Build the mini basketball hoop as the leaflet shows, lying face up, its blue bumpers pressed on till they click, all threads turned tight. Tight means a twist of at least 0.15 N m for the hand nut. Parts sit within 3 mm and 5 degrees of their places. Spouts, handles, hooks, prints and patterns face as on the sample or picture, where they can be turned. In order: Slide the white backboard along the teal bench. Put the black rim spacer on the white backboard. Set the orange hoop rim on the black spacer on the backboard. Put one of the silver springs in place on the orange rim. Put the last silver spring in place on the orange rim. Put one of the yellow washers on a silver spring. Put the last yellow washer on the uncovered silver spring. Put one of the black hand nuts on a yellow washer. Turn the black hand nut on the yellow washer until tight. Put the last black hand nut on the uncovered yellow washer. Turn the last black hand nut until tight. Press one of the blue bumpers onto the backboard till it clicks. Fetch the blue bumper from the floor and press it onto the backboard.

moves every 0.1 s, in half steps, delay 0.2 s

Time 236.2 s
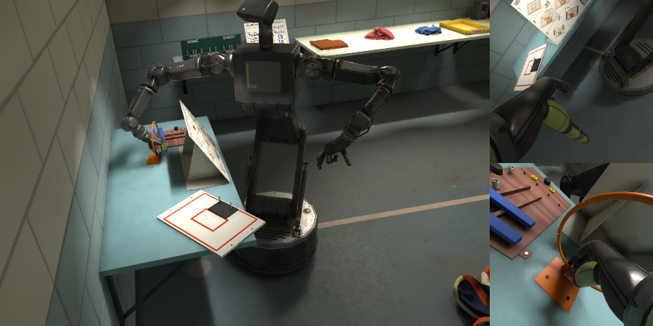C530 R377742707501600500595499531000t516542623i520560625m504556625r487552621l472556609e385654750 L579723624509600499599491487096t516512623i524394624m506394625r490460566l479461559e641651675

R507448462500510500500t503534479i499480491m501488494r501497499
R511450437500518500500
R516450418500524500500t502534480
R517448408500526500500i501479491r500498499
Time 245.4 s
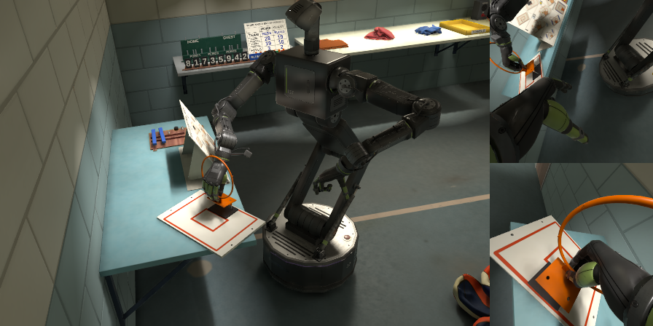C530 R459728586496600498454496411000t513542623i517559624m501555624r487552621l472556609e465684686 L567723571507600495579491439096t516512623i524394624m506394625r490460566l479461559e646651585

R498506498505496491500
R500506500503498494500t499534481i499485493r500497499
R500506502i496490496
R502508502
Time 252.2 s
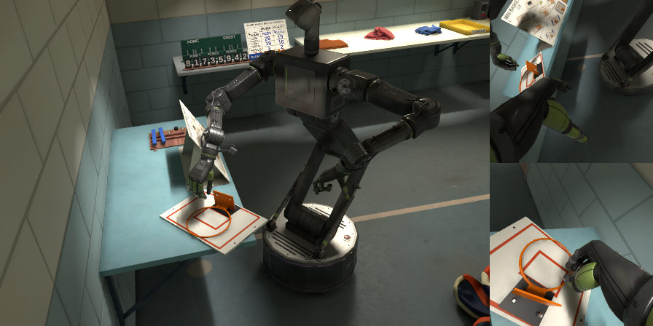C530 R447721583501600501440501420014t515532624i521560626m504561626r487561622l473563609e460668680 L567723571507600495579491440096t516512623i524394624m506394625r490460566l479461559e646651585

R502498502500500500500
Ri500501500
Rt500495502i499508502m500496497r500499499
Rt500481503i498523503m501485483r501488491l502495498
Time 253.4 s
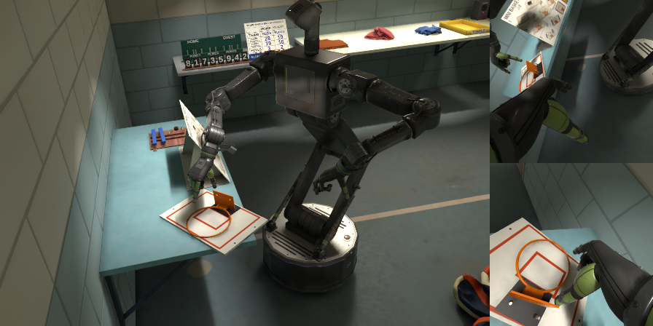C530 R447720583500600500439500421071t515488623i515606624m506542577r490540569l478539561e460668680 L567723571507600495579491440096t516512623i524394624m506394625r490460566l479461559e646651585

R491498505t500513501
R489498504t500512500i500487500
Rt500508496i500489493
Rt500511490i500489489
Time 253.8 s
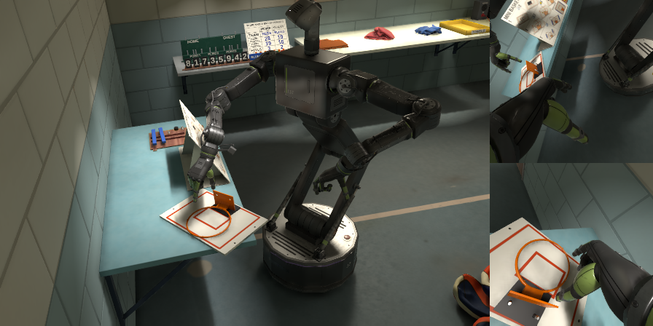C530 R445720583500600500439500421054t515500624i515595626m506543575r490540567l479539560e460668681 L567723571507600495579491440096t516512623i524394624m506394625r490460566l479461559e646651585

Rt501512483i501489483
Rt500509486i501490488
Rt501510491i502490493
Rt501510497i501490499
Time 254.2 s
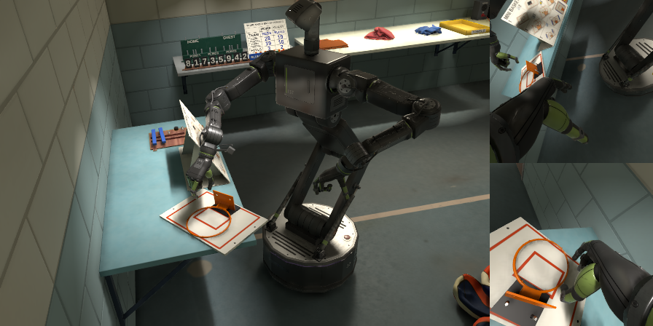C530 R445720583500600500439500421035t516512615i515581614m506543575r490540567l479539560e460668681 L567723571507600495579491440096t516512623i524394624m506394625r490460566l479461559e646651585

Rt502511499i501495500 B507501503
Rt501508500i501495500 B519504507
Rt499498500i500498499r500500499 B532507512
Rt499502498i501491496m500500498r500500497l500501498 B542509515
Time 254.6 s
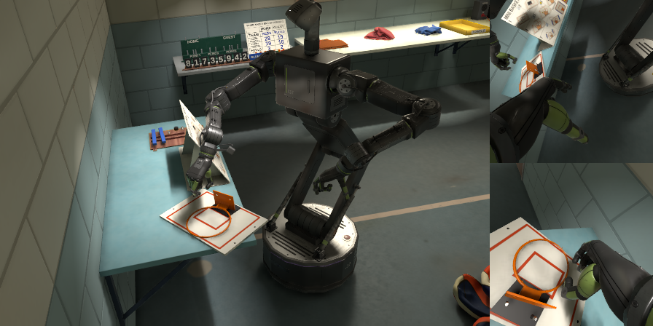C530 R445720583500600500439500420018t517524607i517569608m506543575r490540567l479539560e459668680 L567723571507600494579491440096t516512623i524394624m506394625r490460566l479461559e646651584

Rt500499500i500498500m500501500r500500499l500501500 B546510516
Rt501502500 B544510515
Rt501504499i501497500m500501500l500500501 B536508513
Rt501511496i502489496m500500497r500500497l500500497 B524506509
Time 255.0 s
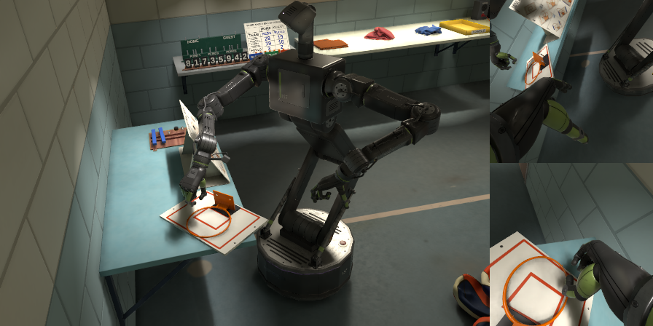C530 R440721563500600500443500418012t517527606i518563606m506543573r490540565l479539559e451668661 L563723557507600495582491443096t516512623i524394624m506394625r490460566l479461559e641652574

Rt500501500i500501500m500499500r500500501l500499500
Ri499505502r500500501
Rm500500502l500500502
hold
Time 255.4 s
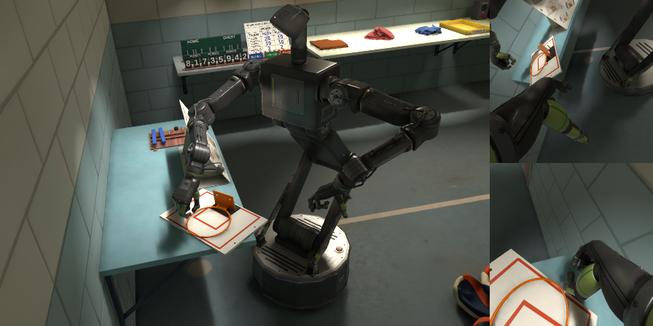C530 R437721550500600500445501416002t518534604i519558605m506544572r490540564l478539558e445668649 L560723547508600495583491445096t516512623i524394624m506394625r490460566l479461559e638650566

hold
Rl501500500
hold
hold
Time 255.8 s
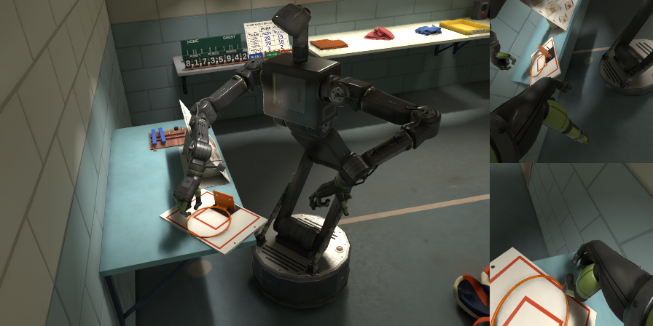C530 R438720551500600500445500416011t517529606i518565608m506544574r490540566l478539560e446668649 L560723548508600495583491445096t516512623i524394624m506394625r490460566l479461559e638651567

hold
hold
R499518504
R499542506
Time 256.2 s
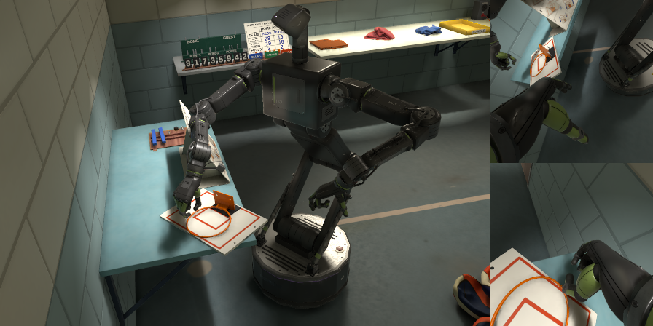C530 R438720551500600500445500416011t518529606i518566608m506544574r490540566l479539560e446668649 L560723548508600495583491445096t516512623i524394624m506394625r490460566l479461559e638651567

R498560508
R498566510
R498570510
R498566510
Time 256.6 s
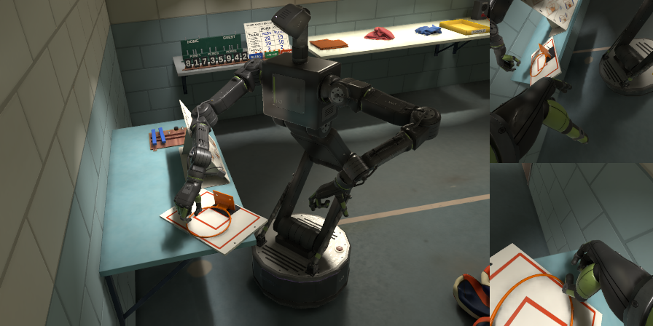C530 R437730552500600500445500417011t518529606i518566608m506544574r490540566l479539560e448673649 L560723548508600495583491445096t516512623i524394624m506394625r490460566l479461559e638651567

R499550506500498500500
R499532506
R499522504
R500520502
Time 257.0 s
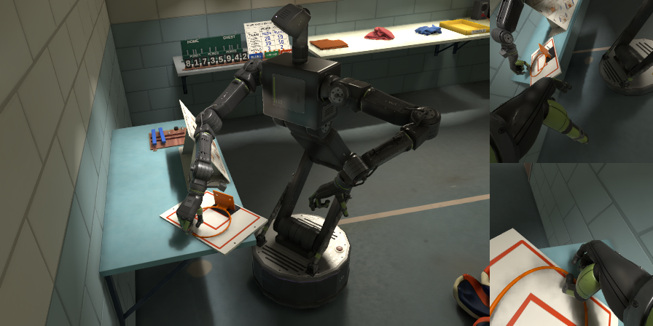C530 R437743553500600501446501416011t518529606i518566608m506544574r490540566l479539560e452678649 L560723548508600495583491445096t516512623i524394624m506394625r490460566l479461559e638651567

R500518502
R502516502
R502510502
hold
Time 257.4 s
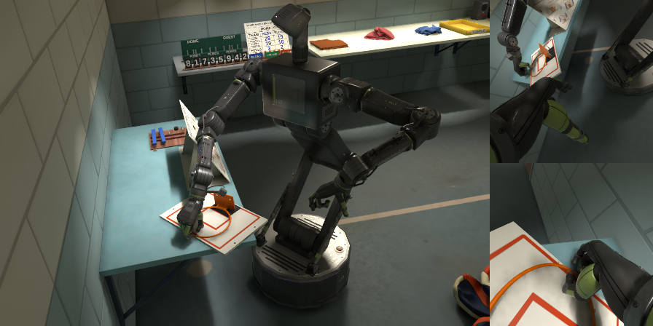C530 R437748553500600501446501416011t518529606i518566608m506544574r490540566l479539560e453680648 L560723548508600495583491445096t516512623i524394624m506394625r490460566l479461559e638651567

hold
Rt500504501i500495500
hold
Ri500495500
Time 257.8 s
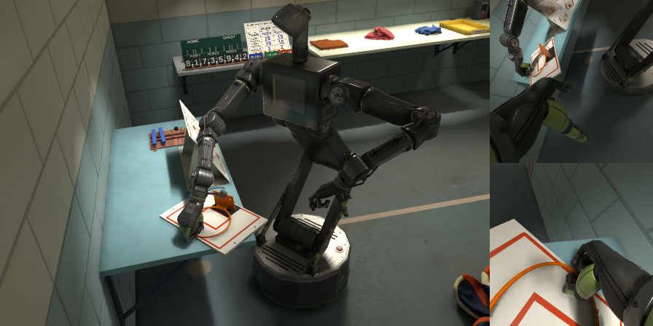C530 R437749553500600500446501416011t517529606i518565608m506544574r490540566l479539560e454680648 L560723548508600495583491445096t516512623i524394624m506394625r490460566l479461559e638651567

Rt500503500i501495500
Ri501495500
Rt500502500i501495500
Rt500502500i500495500
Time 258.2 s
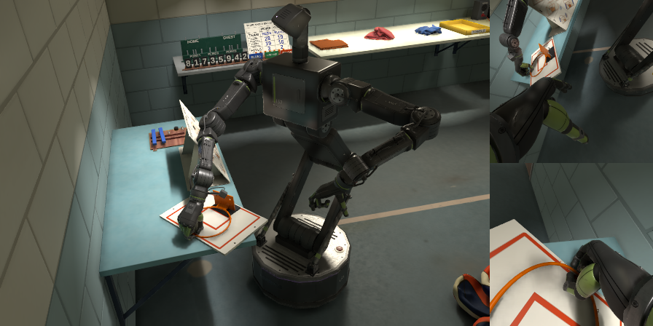C530 R437749553500600500446501416003t517533606i518559608m506544574r490540566l479539560e454680648 L560723548508600495583491445096t516512623i524394624m506394625r490460566l479461559e638651567

Rt500503500i500500499
Rt500503500i500501499
Rt500503500
R499498504t500503500
hold
Rt500503500
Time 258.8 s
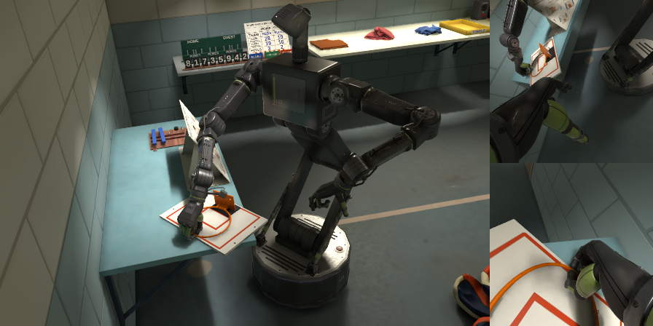C530 R437749553500600500446501416000t517537606i519557608m506544574r490540566l479539560e454680648 L560723548508600495583491445096t516512623i524394624m506394625r490460566l479461559e638651567

Rt500500499i500498499
Rt500502498i500496498m500500498r500501498l500500498
Rm500500497r500500497
Rt501503499m500500497l501500497
Rt501503499i501496499m500500497r500500497
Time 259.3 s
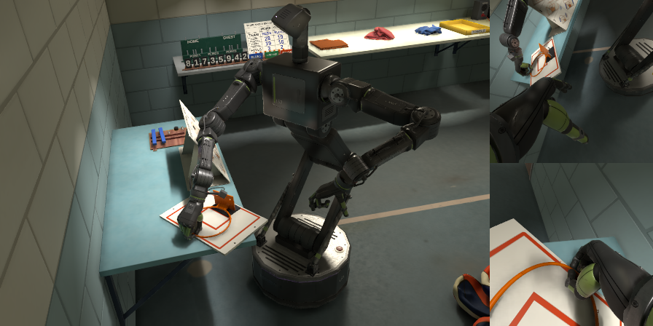C530 R437749553500600500446501416000t517539605i519556607m506544573r490540565l479539558e454680648 L560723548508600495583491445096t516512623i524394624m506394625r490460566l479461559e638651567

Rt501504498i501495498m500500497r500500497l501501497
Rt501505498m500500497
Ri501494497m500500497r500500497l500500498
R502498502m500500497l500500498
Rm500500497r500501497l500500498
